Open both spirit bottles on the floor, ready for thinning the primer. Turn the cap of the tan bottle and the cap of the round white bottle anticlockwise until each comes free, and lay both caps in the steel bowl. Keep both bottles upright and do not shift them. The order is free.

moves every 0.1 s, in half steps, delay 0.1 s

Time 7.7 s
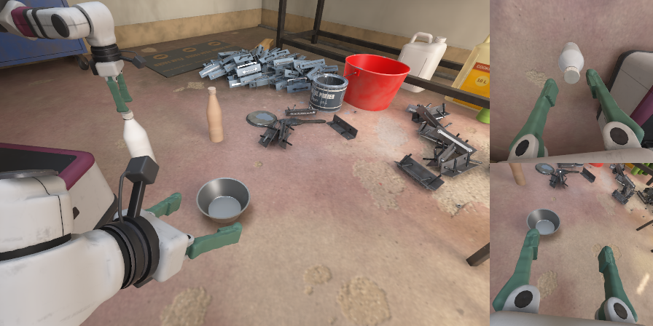C541 R487576305542556572586500450100e403535273 L413584409500600499519499402050e351525415

L501520498
L500512500
L500506500
hold
hold
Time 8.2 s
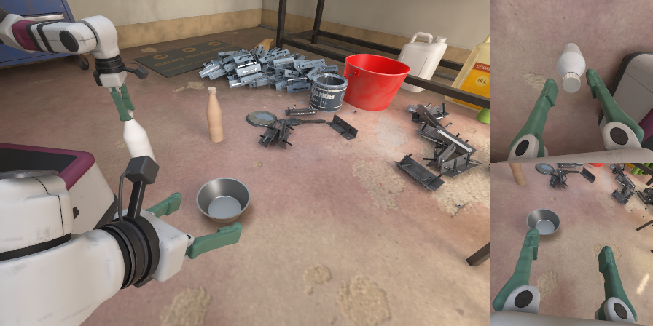C541 R487576305542556572586500450100e403535273 L413589408500600500519499402050e351529409

L499500502502500501460
L499500502502500501460
L500500500500500500460
hold
L500500500500500500460
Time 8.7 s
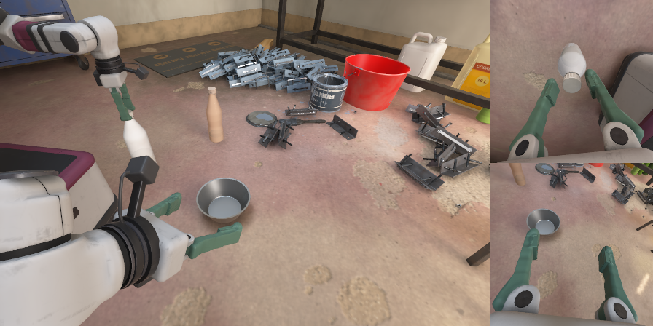C541 R487576305542556572586500450100e403535273 L413589408500600500519500402044e351530409

L500500500500500500461
hold
hold
hold
hold
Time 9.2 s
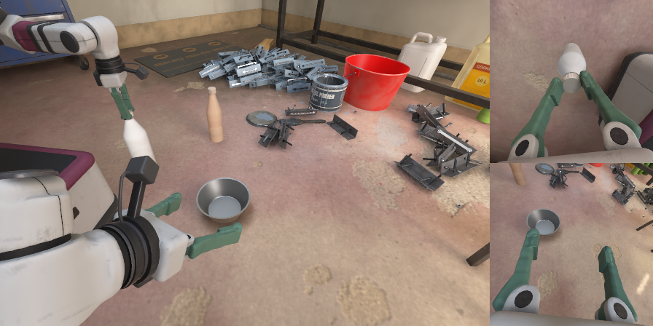C541 R487576305542556572586500450100e403535273 L413589409500600500519500402029e351530409

hold
hold
hold
hold
L501490498
